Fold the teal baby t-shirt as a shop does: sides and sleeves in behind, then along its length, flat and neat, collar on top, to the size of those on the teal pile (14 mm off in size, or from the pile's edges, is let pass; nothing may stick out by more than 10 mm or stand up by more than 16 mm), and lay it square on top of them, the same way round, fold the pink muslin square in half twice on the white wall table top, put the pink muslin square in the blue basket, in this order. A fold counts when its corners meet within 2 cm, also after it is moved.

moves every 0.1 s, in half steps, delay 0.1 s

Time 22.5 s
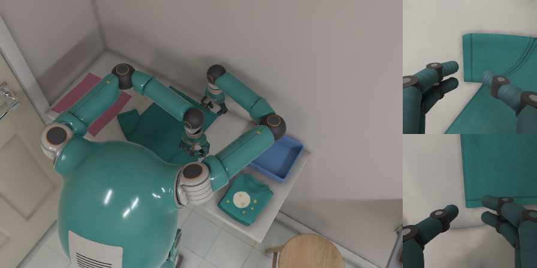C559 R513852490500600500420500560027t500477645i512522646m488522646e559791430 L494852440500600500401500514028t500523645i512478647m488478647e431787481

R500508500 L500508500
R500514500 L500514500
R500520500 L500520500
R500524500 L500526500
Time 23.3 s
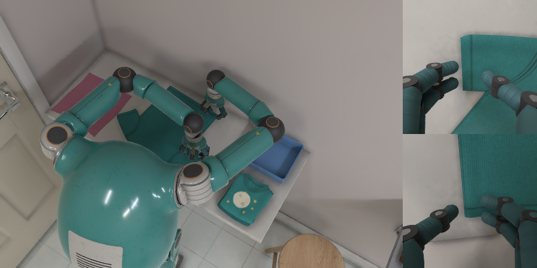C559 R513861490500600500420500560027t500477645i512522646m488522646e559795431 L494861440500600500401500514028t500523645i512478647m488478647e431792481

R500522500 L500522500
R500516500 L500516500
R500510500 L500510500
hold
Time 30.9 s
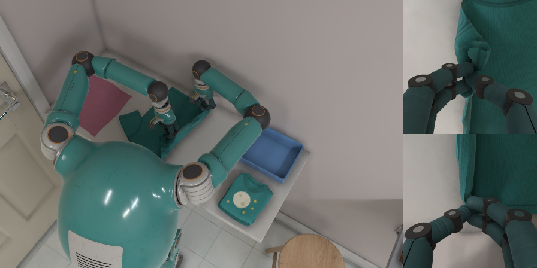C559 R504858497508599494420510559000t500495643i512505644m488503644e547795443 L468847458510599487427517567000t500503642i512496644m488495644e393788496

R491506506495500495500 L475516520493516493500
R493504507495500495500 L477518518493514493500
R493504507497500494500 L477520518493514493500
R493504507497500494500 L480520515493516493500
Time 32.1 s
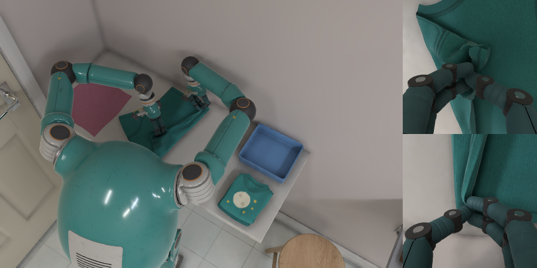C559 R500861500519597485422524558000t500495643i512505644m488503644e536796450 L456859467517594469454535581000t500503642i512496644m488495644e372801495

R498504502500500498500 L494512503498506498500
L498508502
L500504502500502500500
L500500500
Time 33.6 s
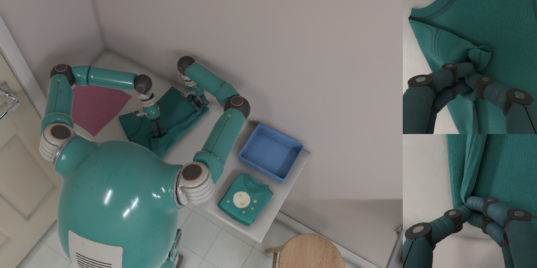C559 R499862501524595482424530557000t500495643i512505644m488503644e531796452 L456862468518592464459540582000t500503642i512496644m488495644e371804494

R496504503497500494500 L504506497498500498500
R498502502497500496500 L504504497498500498500
R500502500 L502502498
hold
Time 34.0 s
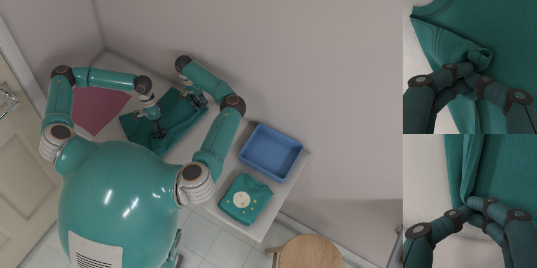C559 R498863501527594480425534556000t500495643i512505644m488503644e528797454 L457863467519591463459542581000t500503642i512496644m488495644e371805494

hold
hold
R498498502t500521487i500483491m500483491 Lt500481488i500516492m500517491
Rt500507495i500496497m500497497 L498498502t500496496i500503497m500504497
R496498503t500489501i500511501m500512501 L499496504t500513503i500488502m500489502
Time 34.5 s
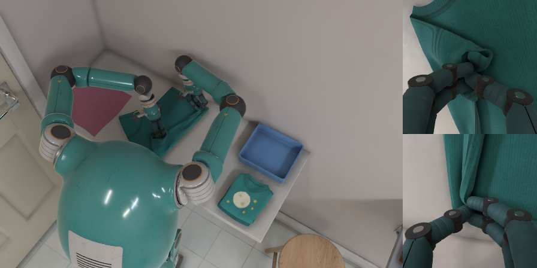C559 R498863501527594480425534556000t500495643i512505644m488504645e528797454 L457863467519591463459542581000t500503642i512496644m488495644e370805494

R496498503t500482503i500517502m500518502 L499496504t500520504i500482503m500483503
R496496503t500480503i500518502m500519502 L497496505t500522504i500480503m500481502
R494496503t500488503i500511502m500512502 L497496507t500513502i500488501m500488501
R494496503t500496501m500504501 L499496506t500504500i500496500m500496500
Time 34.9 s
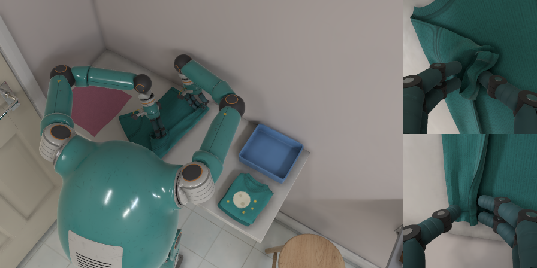C559 R498862502527594480425534556025t500478645i512520646m488520646e527796454 L456862468519591463459542581025t500522645i512480646m488480646e370805494

R496496503i500501500 L499496504
R498498502t500501500i500499500m500499500 L498496502t500499500
R498498502i500499500 L498498502
hold
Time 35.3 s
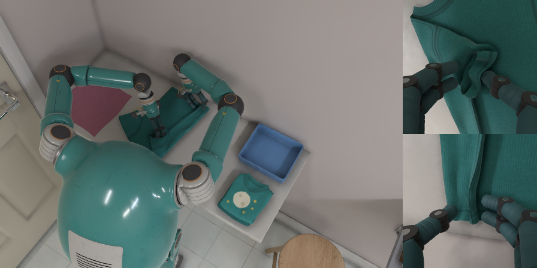C559 R497861502527594479425534556029t500476646i512522647m488522647e526796455 L456861469519591463459542581028t500523645i512478646m488478646e370804494

hold
L500500500
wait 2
R498502500503500504500 L498500502507500503500
R498502502508500509500 L499500504513502508500
R498502502510500512500 L499502504520502511500e521474507
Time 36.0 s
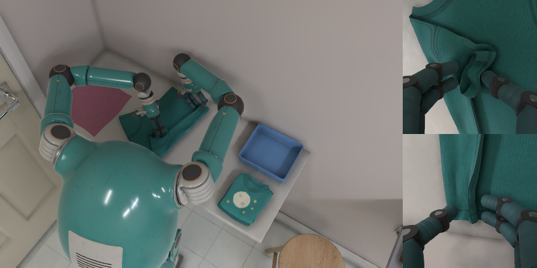C559 R496861502526594480424533556028t500477646i512522647m488522647e526796455 L455862469519592464459540582028t500523645i512478646m488478646e370804494

R498502500511500514500 L499502504522500511500
R498502500511500514500 L497502507522500511500
R498502502511500514500 L497504507522502513500
R496500503511500514500 L497502505520502511500
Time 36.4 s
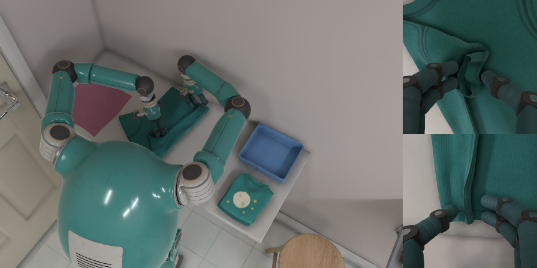C559 R496862503517598488422521559028t500477646i512522647m488522647e533797452 L455862471511597479457524587028t500523645i512478646m488478646e374799495

R496500503508500513500 L497502505518500509500
R491500506508500509500 L494502511511500506500
R488502510505500505500 L490500516507502503500
R484502511503500504500 L487502520505502503500
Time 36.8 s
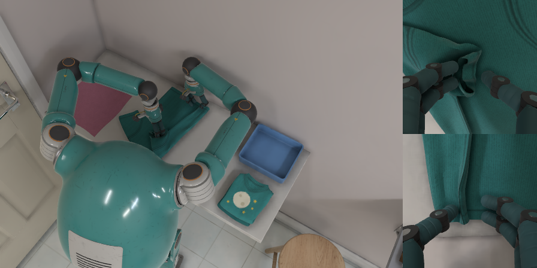C559 R495862504508600494420510560028t500477646i512522647m488522647e537798449 L454862473504600491457510590028t500523645i512478646m488478646e379796496

R484502511503500504500 L487502520505500503500
R484500513505500503500 L489500518507500503500
R486500512505500503500 L489500518
R484500513505500503500 L487502518504502501500
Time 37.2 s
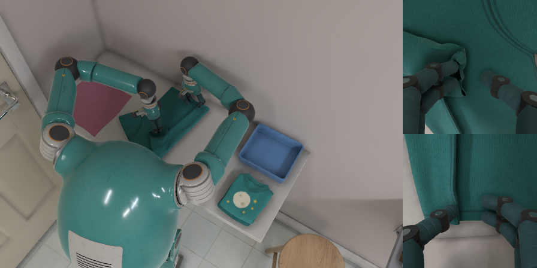C559 R491862506505600497420506560028t500477646i512522647m488522647e535799450 L451863477502600495457505590028t500523645i512478646m488478646e377795496

R484500513505500505500 L487502520505502503500
R484500511505500505500 L487500518507502503500
R486500511505500503500 L489498518
R484496511e489492508 L488492516502500502500
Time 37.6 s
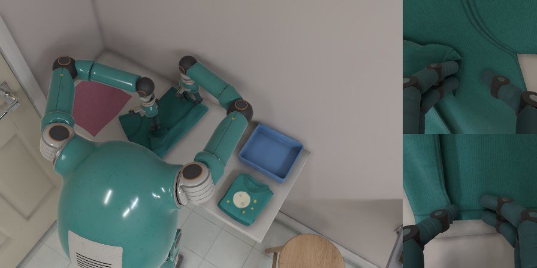C559 R488862509502600500420501560028t500477646i512522647m488522647e534799451 L448863481501600499458501591028t500523645i512478646m488478646e375794496

R482490513 L488482514
R480486515502500500500 L486474514
R478482516 L484470515
R476482516502500498500 L478470514
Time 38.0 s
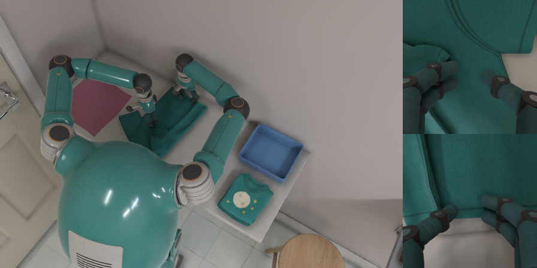C559 R484861512501600502420500560028t500477646i512522647m488522647e531798453 L446859485500600500458500591028t500523645i512478646m488478646e372792496

R474484516 L476472512e473474494
R484490511 L483484507
L494494503
hold
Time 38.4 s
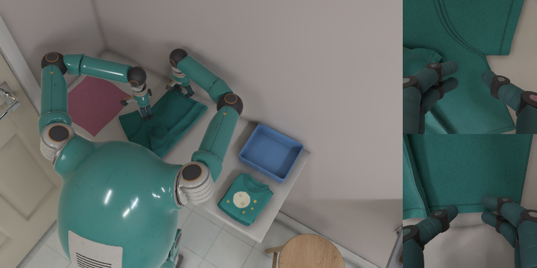C559 R479857515503600503420500560028t500477646i512522647m488522647e525796455 L441854487500600500458500591028t500523645i512478646m488478646e367788495

L500500500
R498498500 L498500500
R495498505502500500500 L492496503
R489496508 L485492507
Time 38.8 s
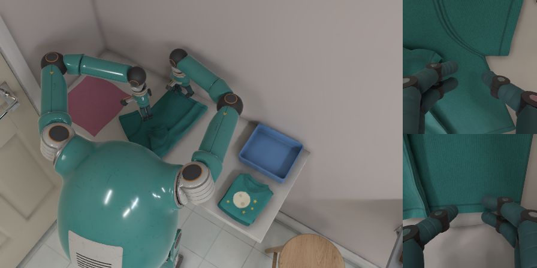C559 R479857515502600503420500560028t500477646i512522647m488522647e525796455 L441854487500600500458500591028t500523645i512478646m488478646e367788495

R484494511 L477490510
R478492514 L471492511
R476494516 L466492514502502500500
R475496518 L462494516
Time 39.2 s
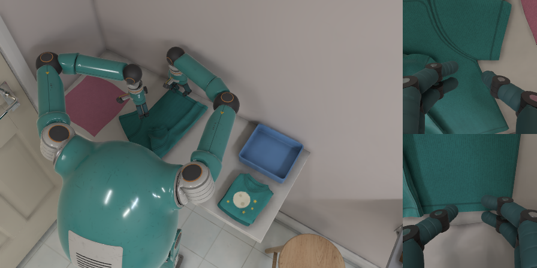C559 R476856517503600503420500560028t500477646i512522647m488522647e521795457 L437852489500600500458500591028t500523645i512478646m488478646e362786493

R473498519 L460498517
R473498519502500500500 L462504516
R474500516 L464506514
R478502516 L468508513
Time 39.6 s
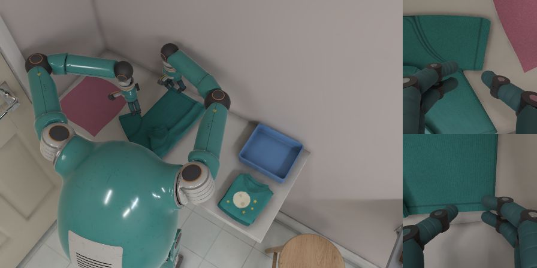C559 R470856521503600503420500560028t500477646i512522647m488522647e513795459 L428852492500600500459500591028t500523645i512478646m488478646e354785491

R482504513 L475510510
R488504510 L481508509
R493502505 L490504504
hold
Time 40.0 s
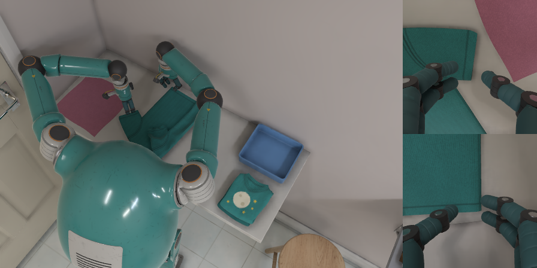C559 R466856524503600504420500560028t500477646i512522647m488522647e507795460 L423853495500600500459500591028t500523645i512478646m488478646e349785488

L500500500
hold
hold
R500504500 L500504500
R500506500500500498500 L500508500
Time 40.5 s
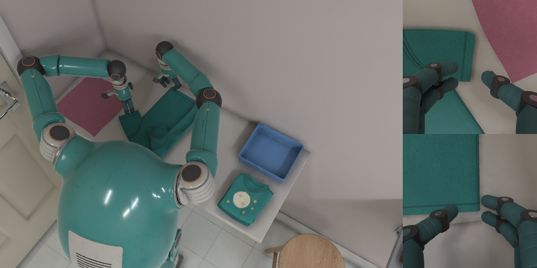C559 R466856524503600504420500560028t500477646i512522647m488522647e507795460 L422854495500600500459500591028t500523645i512478646m488478646e348785488

R500510500 L500514498498502498500
R498514500 L500520498
R500518502498500500500 L500524498496502499500
R500520502 L502526498496502499500
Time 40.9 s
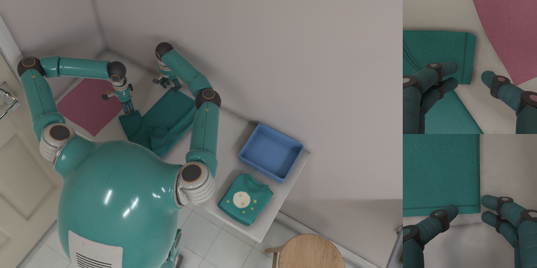C559 R466858524504600504420501560028t500477646i512522647m488522647e506796460 L422856495501600499460501591028t500523645i512478646m488478646e348787488

R500522502498500498500 L502528498496502499500
R498522502498500498500 L502528498498502498500e502508502
R498518502 L502526498498502498500
R500514502 L502522498498502498500
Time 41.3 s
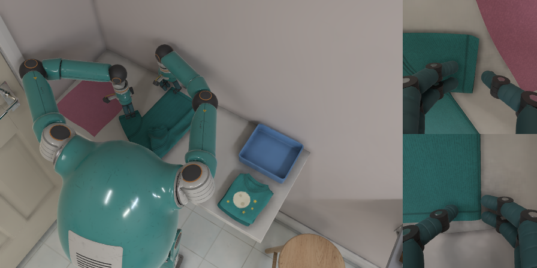C559 R465863525504600502420502560028t500477646i512522647m488522647e503799460 L423862494502600496461504592028t500523645i512478646m488478646e348790488

R500510502 L502516498498502498500
R500508500498500500500 L500510498
Ri500501500
hold
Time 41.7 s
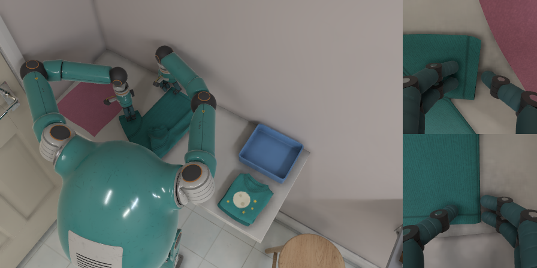C559 R465865525504600502420502560028t500477646i512521646m488522647e502800460 L423866494502600495462506592028t500523645i512478646m488478646e348791488

hold
R504506497t500505500i500496501m500495500 L499504496t500496500i500504500m500505500
R505506495 L501504494
R507506495t500505500m500495500 L503504491i500504500m500505500
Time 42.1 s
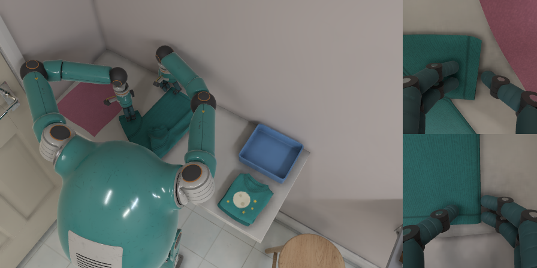C559 R466865525503600501420502560025t500479646i512521646m488520647e502800460 L423866493502600495462505592025t500522645i512479646m488480647e349791489

R509506494500500498500t500505500i500495500m500495500 L503504491t500496500i500504500m500505500
R509506494t500505500i500495500m500495500 L501504492i500504500m500505500
R509506494t500505500i500495500m500495500 L501504492t500497500i500504500m500505500
R509506494t500505500i500496500m500495500 L503504491t500497500i500504500m500505500
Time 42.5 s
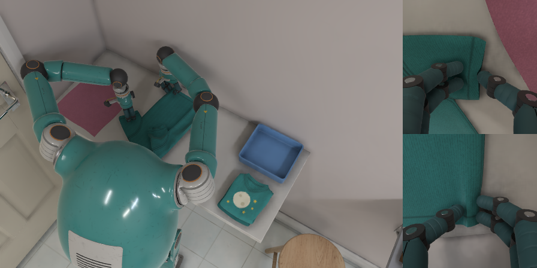C559 R467865524504600502420502560013t500485645i512516646m488514647e504800460 L423866492502600495462505592016t500518645i512484646m488485646e349791489

R507506495t500505500i500496500m500495500 L503504491t500497501i500504501m500505500
R507506495t500505500i500496500m500494500 L503502491t500497501i500503501m500504500
R507504495t500505500i500496500m500494499 Lt500496500i500504500m500504500
Rt500504500i500496500m500494499 L501504496t500495500i500505500m500505500
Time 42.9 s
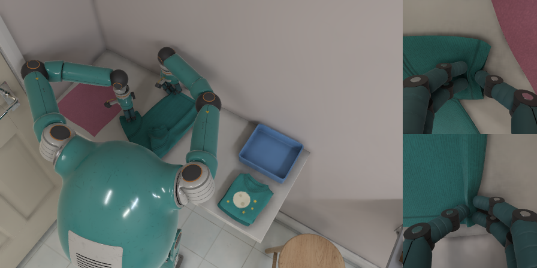C559 R468865523504600502420502560002t500491645i512511646m488509647e507800460 L424866490502600495462505592008t500515646i512489647m488491646e349792489

Rt500504500i500496500m500494499 Lt500495500i500505500
Rt500505500i500496500m500494500 Lt500496500m500505500
R502506500t500501500i500495500m500494499 Lt500495500i500504500m500505500
Ri500495500m500497499 Lt500495500i500504500m500505500
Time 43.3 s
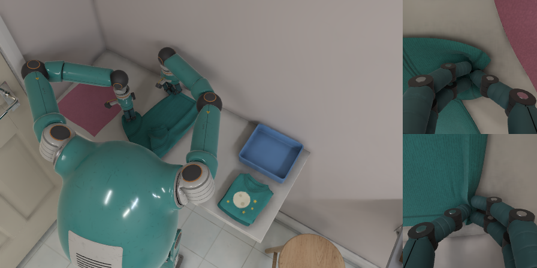C559 R468864523504600502420502560000t500493646i512510647m488507648e507800460 L424866490503600495462506592000t500510645i512494646m488495647e349792489

Rt500500499i500494499 Lt500495500i500505500
Ri500493499 Lt500494499i500505500m500502499
Lt500492496i500505498m500507497
Ri500494499 Lt500479488i500515492m500517491
Rt500509496i500494497m500492497 Lt500469480i500523486m500526485
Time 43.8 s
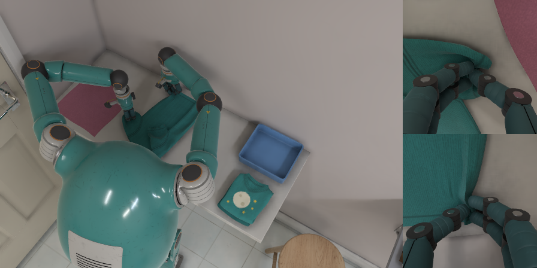C559 R468864523504600502420502560000t500491646i512506647m488506648e507800460 L424865490503600495462506592000t500508646i512497647m488496647e349792489

Rt500521489i500485492m500483492 Lt500468478i500524485m500527484
Rt500531480i500476486m500475485 Lt500473481i500521487
Rt500532478i500474485m500474484 Lt500477483
Lt500477483
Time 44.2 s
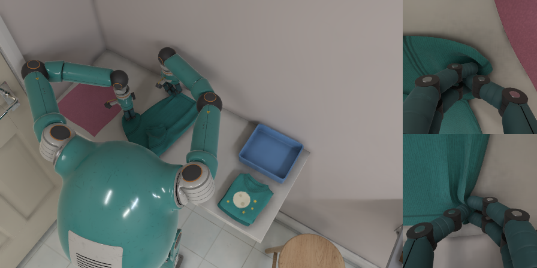C559 R468864523504600501420502560000t500493645i512505647m488504647e507800460 L424866490503600495462506592000t500499642i512501644m488502645e349792489

hold
Ri500475485
hold
R502504500 L498502500
R502502500500500500500 L500498500500496502500
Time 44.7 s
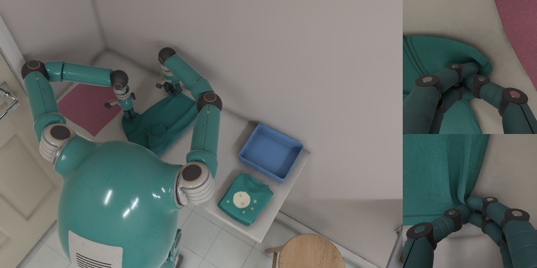C559 R468865523504600501420502560000t500493645i512505646m488504646e507800460 L424866490503600495462506592000t500499642i512501644m488502645e349792489

R502502500500500502500e506494499 L500492500500494502500i500519488
R502498500 L502488500500492502500
R502496500502500502500 L502484498502492502500m500518489
R500496498503500504500 L504482497503490504500
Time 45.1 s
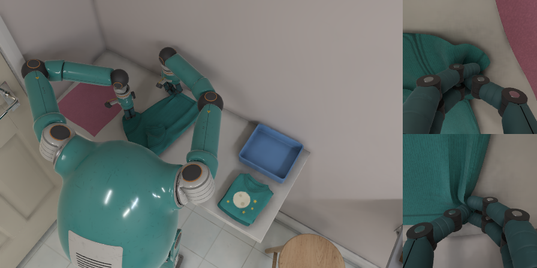C559 R469864523503600502420502560000t500493645i512505646m488504646e508799459 L424864490502600495458505591000t500498641i512504643m488506643e350791489

R502494500503500504500 L506480497503488504500
R502492500503500504500 L507478495503488504500
R502492498503500504500 L507478495503488504500m500517489
R504492497503500504500 L509476494503486504500
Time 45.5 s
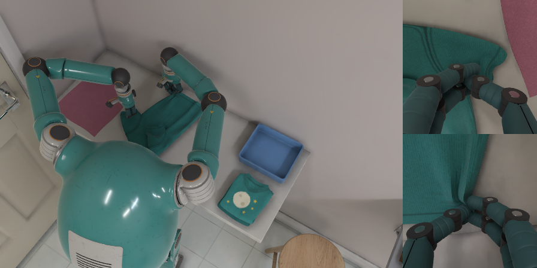C559 R469863522501600504420498560000t500493645i512505646m488504646e511799459 L425859489499600498450501587000t500498641i512504643m488506643e351789490

R504492497503500504500 L509478494503486504500
Lt500508504i500492503m500489503
hold
Li500493503m500490503
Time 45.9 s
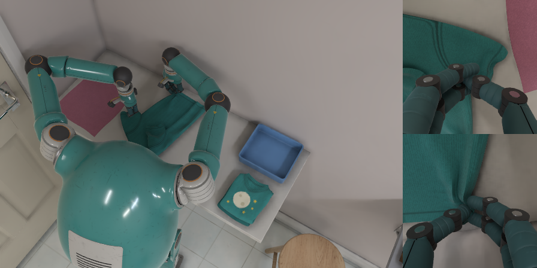C559 R469861522499600506420496560000t500493645i512505646m488504646e514799458 L427856488498600499444499583000t500499642i512501644m488504644e354787491

Lt500498499i500502499m500499500
Lt500499499i500501499
Lt500502500i500499500m500497501
Lt500505501i500497501m500495502
Lt500507502i500495502m500493503
Lt500506502i500496502m500494503
Lt500506502i500495502m500493503
L498502500500502500500t500511503i500490503m500488504
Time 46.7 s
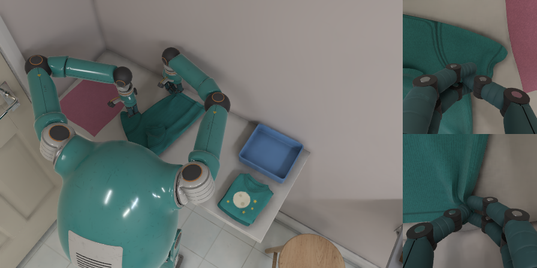C559 R469861522499600505420496560000t500493645i512505646m488504646e514799458 L427856488498600499444499583000t500499641i512500644m488503643e354787491

L496502503498506498500t500520504i500481504m500479505
L493504505498510498500t500526504i500476504m500472505
L491506508500512498500t500527504i500475504m500472505
L491508508499514496500t500515501i500487501m500484502
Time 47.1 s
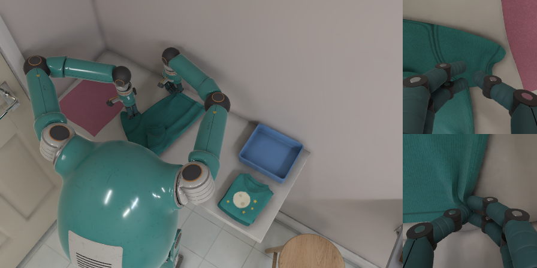C559 R469861522499600505420496560000t500493645i512505646m488504646e514799458 L426856489498600498449501586016t500517644i512483648m488485647e353787490

L489506508499514496500t500505500i500495500m500495500
L489506508500514498500t500500501i500500499m500499499
L491506506500512498500t500499500m500501499
L493506505498510498500t500498500i500501499
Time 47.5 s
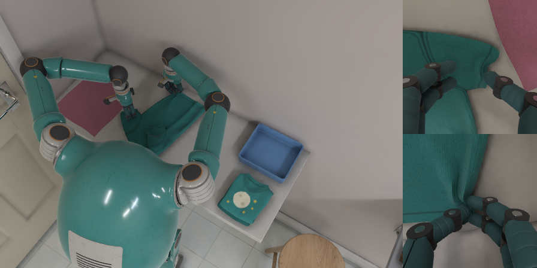C559 R469861522499600505420496560000t500493645i512505646m488504646e514799458 L423858491500600498458502591033t500526645i512476648m488476648e350788489

L495504505498508498500
L496504503500504498500i500501500m500501500
L500506500i500501500
L500512500
